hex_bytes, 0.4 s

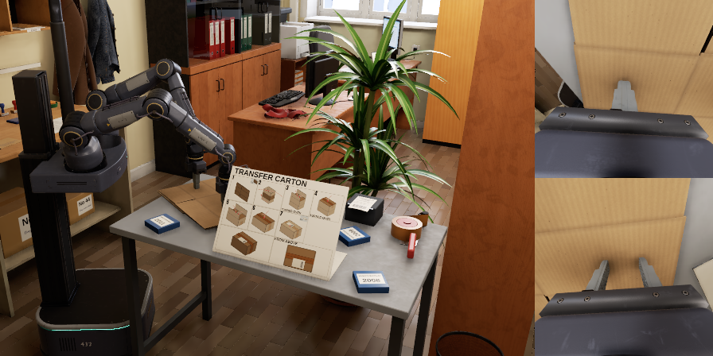R -138 906 1927, 1 100 0, 54 0 -84, 50. L -290 910 2157, 0 100 -1, 55 -1 -84, 0. Base. Camera 932, 1 37 93, 100 -2 0

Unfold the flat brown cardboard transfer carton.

75667D7FF801800A878B1A056BC8007F780FA8FFF0800800800
